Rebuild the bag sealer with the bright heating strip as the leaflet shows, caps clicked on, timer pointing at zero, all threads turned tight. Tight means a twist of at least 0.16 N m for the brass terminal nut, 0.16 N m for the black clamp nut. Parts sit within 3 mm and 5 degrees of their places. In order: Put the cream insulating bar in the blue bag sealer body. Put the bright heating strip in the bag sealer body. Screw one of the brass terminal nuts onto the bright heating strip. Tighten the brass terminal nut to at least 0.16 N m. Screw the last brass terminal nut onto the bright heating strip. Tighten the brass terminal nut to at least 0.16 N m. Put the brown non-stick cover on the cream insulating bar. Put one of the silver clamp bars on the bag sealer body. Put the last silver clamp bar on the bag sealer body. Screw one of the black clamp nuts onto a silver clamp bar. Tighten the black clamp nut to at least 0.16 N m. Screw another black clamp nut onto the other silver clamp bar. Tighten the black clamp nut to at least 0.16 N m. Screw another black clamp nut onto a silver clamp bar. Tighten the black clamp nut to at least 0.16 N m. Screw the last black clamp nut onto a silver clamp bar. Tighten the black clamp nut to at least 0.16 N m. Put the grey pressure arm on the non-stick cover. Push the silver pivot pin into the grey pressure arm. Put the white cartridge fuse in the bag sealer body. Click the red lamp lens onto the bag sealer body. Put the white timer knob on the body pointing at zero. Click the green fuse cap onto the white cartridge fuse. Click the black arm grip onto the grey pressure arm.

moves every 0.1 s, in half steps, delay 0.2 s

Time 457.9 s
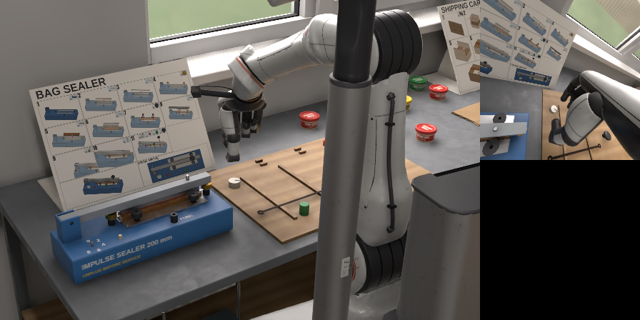C528 R498693623495600500496500600028t522531659i524598656m509562605r486557594l470555584e550588505

R575508564504526500500t501510496i499502502m500500497r500501497l501500498
R575508564502526500500t500496500i501497499m500500501r500501500l501500500
R573506563502526500500t500501501i501493496m500500501r500500501l500500501
R573508563504528500500t501504501i501498497m500500501r500500501l500500501
R573506563504528500500t501512497i501495496m500500496r500500496l500501497
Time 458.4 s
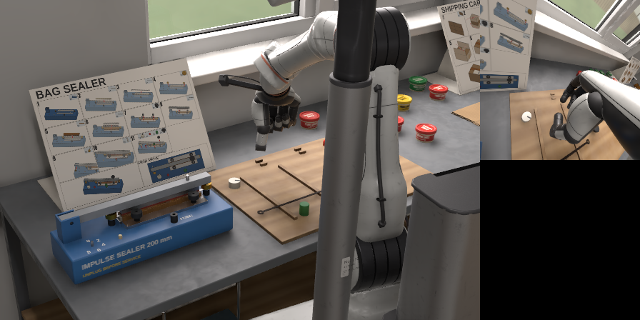C528 R516695638493600501518500598018t524539654i524595658m509561605r486558593l470556584e549590515

R575506564504528500500t500499500i500499500m500501500r500499500l501500500
R573506565504526500500t500499499i501494499m500500499r500500499l501500499
R573508563504526500500t500502499i501492498m500500496r500501497l501500497
R573508561504530500500t500498501i500501501m500500502r500500501l500500501
R573508563504530500500
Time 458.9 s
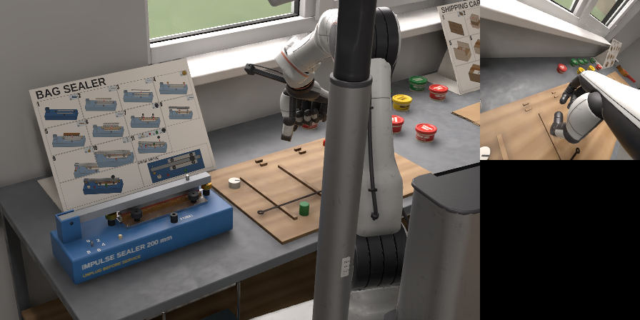C528 R536698656492600504541499591011t524543653i525589655m509562604r486557592l470556583e549594528

R569506561504526500500i499506502m500500503r500500503l500500503
R571506563504524500500m500500501r500500501l500500501
R571506561504522500500
R571508563504524500500
R571510563504526498500
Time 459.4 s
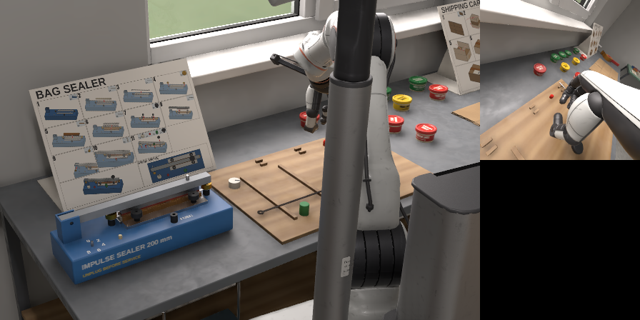C528 R557700674491599508564499577015t524541655i525592656m509562605r486557593l469556584e552601543

R573512563504528498500
R571514563506526500500
R565522557506524500500
R552536546504520498500
R536544532504514498500
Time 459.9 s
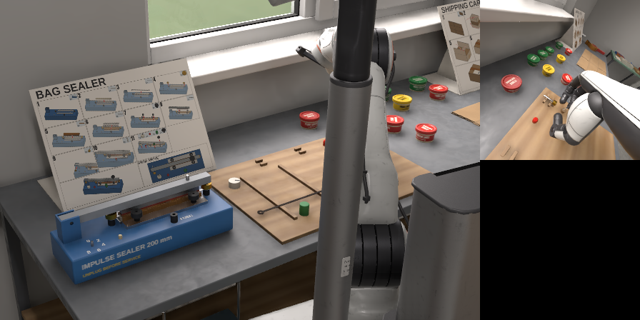C528 R576705691493599512580499560015t524541655i525592656m509562605r486557594l469556584e556615560

R515542515
R502528504502502498500
hold
R498500498
hold
